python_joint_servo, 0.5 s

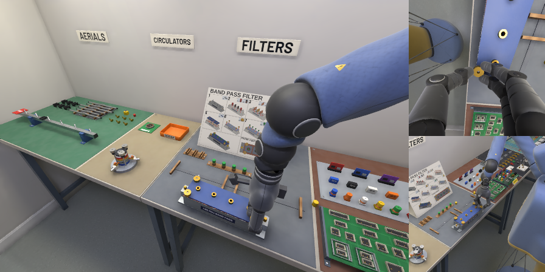R joints 128 18 -116 140 -55 14 -151, 462 -17 87, 1 0 -100, 100 -3 1, 11, tips 0 -17 176, 15 17 178, -15 15 178. Torso joints 596. Camera 139 25 577, 78 27 -57, 32 -95 0
arm.servo_j([2.232, 0.322, -2.024, 2.435, -0.964, 0.242, -2.635])
arm.gripper.move(0.011)
arm.move_thumb(0.000, -0.017, 0.176)
arm.move_index(0.015, 0.017, 0.178)
arm.move_middle(-0.015, 0.015, 0.178)
torso.move(0.596)

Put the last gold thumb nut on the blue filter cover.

arm.servo_j([2.220, 0.321, -2.012, 2.428, -0.976, 0.250, -1.841])
arm.gripper.move(0.000)
arm.move_thumb(0.000, -0.004, 0.171)
arm.move_index(0.015, 0.006, 0.174)
arm.move_middle(-0.015, 0.006, 0.174)
torso.move(0.595)
